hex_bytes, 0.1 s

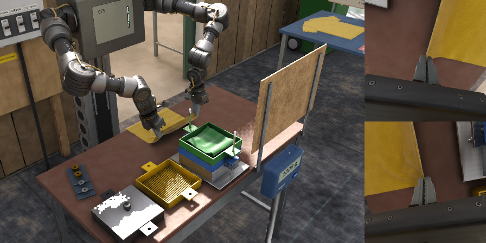R -98 976 1374, 24 94 24, 72 0 -70, 2. L 74 975 1549, 0 100 0, -72 0 70, 2. Base. Camera 1049, 0 55 83, 100 -1 0

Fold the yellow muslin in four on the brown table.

8127DA7D1800800800FED7FF8267CE800800800FFF800800800
